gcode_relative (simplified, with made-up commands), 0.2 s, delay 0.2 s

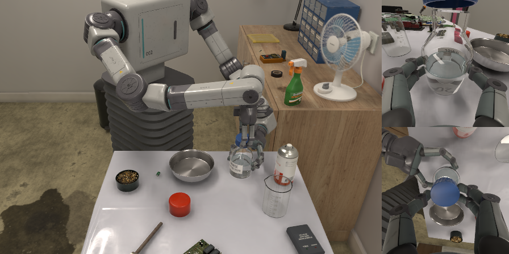R 611 -91 157, -8 7 -99, 74 -67 -11, 47, tips 0 -34 145, 12 30 146, -12 30 147. L 607 -78 46, 22 -94 -25, -97 -23 0, 74, tips 0 47 146, 12 -43 147, -12 -44 147. Camera 1171 -931 817, -59 61 -53, 72 70 0

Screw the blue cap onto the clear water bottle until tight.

T1 G91 G1 X-2.0 Y2.1 Z-1.7 A-0.7 B-0.6 C0.0 S31.8
T2 G91 G1 X0.0 Y0.0 Z0.0 A0.0 B0.0 C0.0 S59.1
